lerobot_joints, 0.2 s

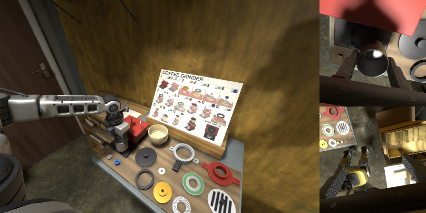R joints 169 49 -127 95 -41 115 -139, 300 -279 542, 0 0 -100, 0 -100 0, 110. L joints 70 83 -88 109 81 -74 26, 360 405 101, 0 0 -100, -3 -100 0, 55. Torso joints 477. Base. Camera 117 45 551, 72 43 -54, 51 -86 0
{"right_j1.pos": 169.4, "right_j2.pos": 48.8, "right_j3.pos": -126.6, "right_j4.pos": 94.9, "right_j5.pos": -40.5, "right_j6.pos": 115.3, "right_j7.pos": -139.1, "right_grip.pos": 100, "left_j1.pos": 70.2, "left_j2.pos": 82.6, "left_j3.pos": -88.2, "left_j4.pos": 108.9, "left_j5.pos": 81.4, "left_j6.pos": -74.0, "left_j7.pos": 25.8, "left_grip.pos": 50, "t1.pos": 477.3, "forward.pos": 0.0, "left.pos": 0.0, "turn_left.pos": 0.0}

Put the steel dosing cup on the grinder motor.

{"right_j1.pos": 169.4, "right_j2.pos": 48.7, "right_j3.pos": -126.5, "right_j4.pos": 94.9, "right_j5.pos": -40.5, "right_j6.pos": 115.2, "right_j7.pos": -139.1, "right_grip.pos": 100, "left_j1.pos": 71.1, "left_j2.pos": 81.9, "left_j3.pos": -86.8, "left_j4.pos": 103.1, "left_j5.pos": 84.0, "left_j6.pos": -75.8, "left_j7.pos": 19.6, "left_grip.pos": 41, "t1.pos": 477.3, "forward.pos": 0.0, "left.pos": 0.0, "turn_left.pos": 0.0}
